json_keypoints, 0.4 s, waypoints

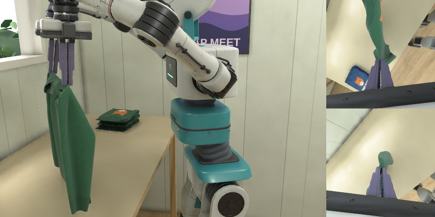R 571 -62 1237, 18 -5 -98, -94 -29 -16, 5. L 485 219 1237, 8 -2 -100, -95 -30 -7, 4. Base. Camera 357 1138 1379, -15 -96 -25, -99 16 -2
{"right": {"points": [549.1, -56.2, 1354.6, 582.4, -58.5, 1238.7, 559.1, -65.8, 1234.8]}, "left": {"points": [475.2, 221.9, 1356.5, 473.9, 215.9, 1236.1, 496.4, 222.9, 1237.8]}, "base": [0.0, 0.0, 0.000]}

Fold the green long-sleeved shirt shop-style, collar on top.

{"right": {"points": [559.5, -51.9, 1352.5, 604.4, -49.6, 1240.4, 581.3, -60.8, 1234.0]}, "left": {"points": [452.3, 212.3, 1356.4, 457.5, 206.2, 1236.3, 476.0, 215.1, 1238.4]}, "base": [0.0, -0.1, 0.000]}
